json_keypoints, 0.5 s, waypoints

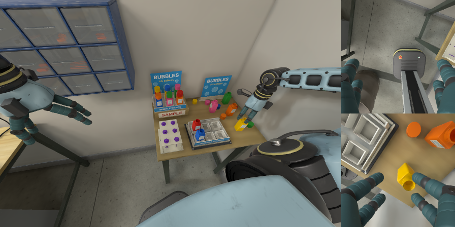R 277 -543 127, 0 1 -100, 34 -94 -1, 41, tips 19 -29 131, 19 28 130, -19 29 131, -19 -28 131. L 422 153 316, 0 0 -100, 0 -100 0, 112, tips 19 66 131, 19 -66 131, -19 -66 131, -19 66 131. Base. Camera 121 -37 577, 58 -30 -76, -46 -89 0
{"right": {"points": [276.8, -544.3, 247.2, 266.3, -514.8, 127.4, 287.1, -572.2, 127.0], "thumb": [19.0, -28.8, 130.8], "index": [18.6, 28.4, 130.4], "middle": [-18.6, 28.9, 130.9], "ring": [-18.6, -28.4, 130.7]}, "left": {"points": [422.5, 152.5, 436.0, 422.2, 86.8, 316.0, 422.2, 218.5, 316.1], "thumb": [18.6, 66.1, 131.0], "index": [18.6, -66.1, 131.1], "middle": [-18.6, -66.1, 131.0], "ring": [-18.6, 66.1, 131.0]}, "base": [0.0, 0.0, 0.000]}

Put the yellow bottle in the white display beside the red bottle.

{"right": {"points": [265.0, -570.3, 244.9, 254.4, -541.5, 125.0, 274.1, -599.0, 124.9], "index": [18.6, 28.5, 130.3], "middle": [-18.6, 28.5, 130.9], "ring": [-18.6, -28.4, 130.6]}, "left": {"points": [422.5, 152.6, 435.9, 422.4, 86.8, 315.9, 422.4, 218.5, 316.0]}, "base": [0.0, 0.1, 0.000]}
